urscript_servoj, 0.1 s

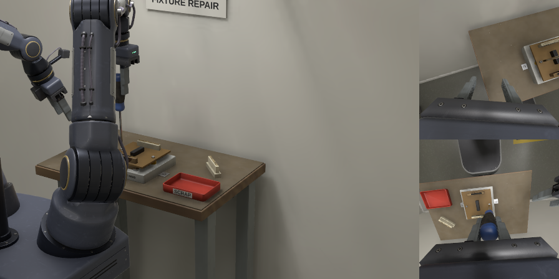R joints -52 45 -26 66 1 83 32, 472 53 219, 0 0 -100, 2 100 0, 29. L joints 37 12 36 116 -29 33 -7, 463 244 121, 40 -15 -90, -37 -93 -1, 58. Torso joints 490. Base. Camera -914 -1062 769, 80 48 -37, 52 -86 0
servoj([-0.9161, 0.7776, -0.4622, 1.1598, 0.0226, 1.4463, 0.5560]) # right
rq_move(188) # right
servoj([0.6408, 0.2129, 0.6281, 2.0163, -0.5076, 0.5814, -0.1308]) # left
rq_move(121) # left
set_torso([0.490])
set_base([0.000, 0.000, 0.0000])

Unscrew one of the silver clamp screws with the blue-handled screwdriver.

servoj([-0.9696, 0.7993, -0.5676, 1.1592, 0.0953, 1.4503, 0.9989]) # right
rq_move(255) # right
set_base([0.000, 0.000, -0.0004])
